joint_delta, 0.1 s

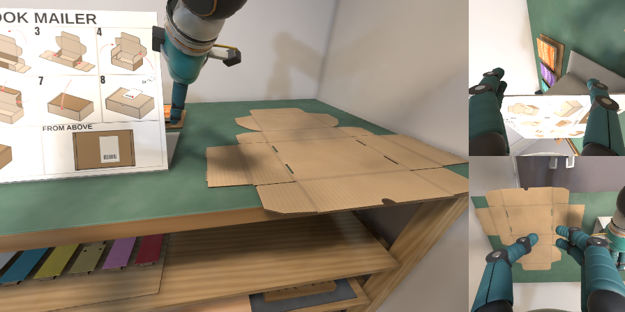R joints 109 66 -66 98 110 -104 -30, 448 -191 1145, 0 0 -100, 0 100 0, 27, tips 0 -22 145, 12 22 146, -12 22 146. L joints 118 26 -110 97 -132 84 -67, 592 37 1000, 83 29 -47, -51 9 -85, 126, tips 0 75 145, 12 -74 147, -12 -74 147. Torso joints 473. Base. Head -9 30. Camera 197 -15 1050, 85 -14 -50, -16 -99 0

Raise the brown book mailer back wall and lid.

R500500500500500500500501t500500500i500500500m500500500 L500502500502499500501500 B500500500 E501499
